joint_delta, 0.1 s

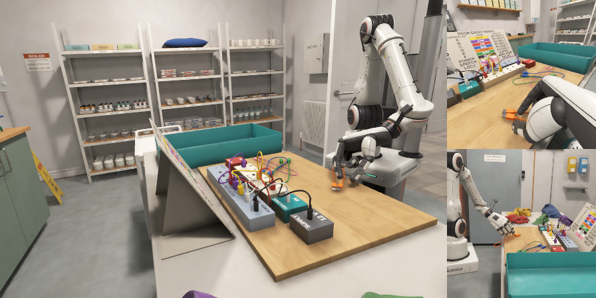R joints -51 -3 144 -86 71 165, 462 155 55, 60 14 -79, 27 -96 4, 6, tips 21 47 177, 22 86 178, 9 62 105, -14 57 93, -30 55 84. Torso joints 390. Base. Camera 1194 536 388, -53 -80 -29, -82 57 -6

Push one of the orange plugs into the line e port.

R505510508495484518499t500500500i500500500m500500500r500500499l500500500 B500500500
